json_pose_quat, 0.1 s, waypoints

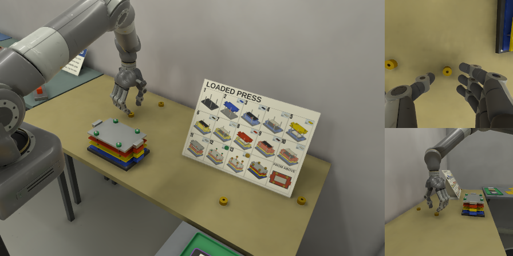R 714 128 61, -3 0 -100, -94 34 3, 54, tips 0 -45 176, 30 31 178, 0 32 178, -30 31 178. Base. Camera -243 -576 794, 75 31 -58, 43 -90 7
{"arm": {"position": [0.714, 0.128, 0.061], "rotation": [0.010, 0.573, -0.820, -0.009], "gripper": 0.054, "thumb": [0.000, -0.045, 0.176], "index": [0.030, 0.031, 0.178], "middle": [0.000, 0.032, 0.178], "ring": [-0.030, 0.031, 0.178]}, "base": [0.000, 0.000, 0.000]}

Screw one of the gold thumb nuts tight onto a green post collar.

{"arm": {"position": [0.714, 0.127, 0.054], "rotation": [0.005, 0.569, -0.822, -0.007], "gripper": 0.040, "thumb": [0.000, -0.033, 0.176], "index": [0.030, 0.029, 0.178], "middle": [0.000, 0.029, 0.178]}, "base": [-0.001, 0.000, 0.001]}
